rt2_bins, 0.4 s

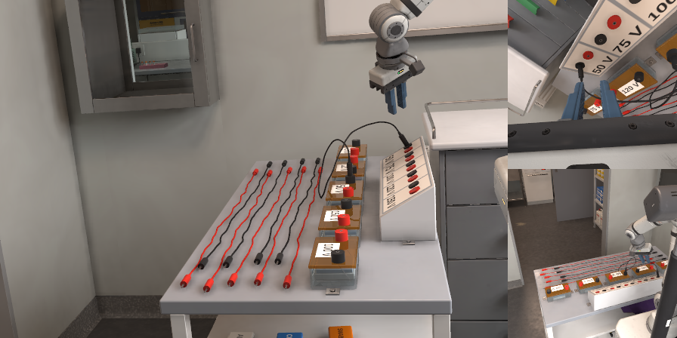R 391 -72 219, -4 -44 -90, 72 62 -33, 21. Camera 351 1624 516, 22 -94 -25, -97 -21 -9

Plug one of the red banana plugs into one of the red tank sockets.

0 153 200 133 159 141 96 207
